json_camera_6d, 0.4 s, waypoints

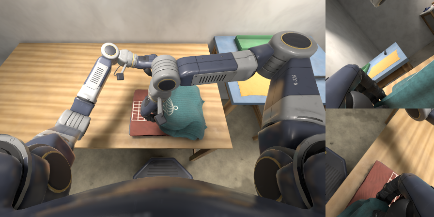R -12 39 515, 41 44 80, -91 17 37, 4, tips 14 42 123, 22 60 125, 4 60 125, -12 54 121, -27 56 109. L -5 -154 617, 51 38 77, -86 28 43, 2, tips 15 -33 123, 21 -51 126, 3 -49 126, -13 -47 122, -27 -49 110. Base. Head 0 62. Camera 1435, 0 -47 -88
{"right": {"position": [-0.012, 0.039, 0.515], "rotation": [-0.025, 0.883, -0.468, -0.911, 0.173, 0.375], "gripper": 0.004, "thumb": [0.014, 0.042, 0.123], "index": [0.022, 0.060, 0.125], "middle": [0.004, 0.060, 0.125], "ring": [-0.012, 0.054, 0.121], "little": [-0.027, 0.056, 0.109]}, "left": {"position": [-0.005, -0.154, 0.617], "rotation": [0.049, 0.882, -0.469, -0.860, 0.276, 0.430], "gripper": 0.002, "thumb": [0.015, -0.033, 0.123], "index": [0.021, -0.051, 0.126], "middle": [0.003, -0.049, 0.126], "ring": [-0.013, -0.047, 0.122], "little": [-0.027, -0.049, 0.110]}, "base": [0.000, 0.000, 0.000], "head": [-0.001, 1.080]}

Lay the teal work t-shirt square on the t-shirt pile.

{"right": {"position": [-0.097, 0.074, 0.580], "rotation": [-0.026, 0.883, -0.469, -0.806, 0.259, 0.533], "gripper": 0.001, "thumb": [0.020, 0.071, 0.107], "index": [0.020, 0.044, 0.118], "middle": [0.004, 0.051, 0.121], "ring": [-0.012, 0.052, 0.120], "little": [-0.027, 0.056, 0.109]}, "left": {"position": [-0.089, -0.120, 0.683], "rotation": [0.048, 0.882, -0.469, -0.794, 0.319, 0.518], "gripper": 0.001, "thumb": [0.019, -0.066, 0.108], "index": [0.019, -0.029, 0.115], "middle": [0.005, -0.037, 0.120], "ring": [-0.013, -0.047, 0.122], "little": [-0.027, -0.049, 0.110]}, "base": [0.000, 0.000, 0.000], "head": [-0.001, 1.079]}
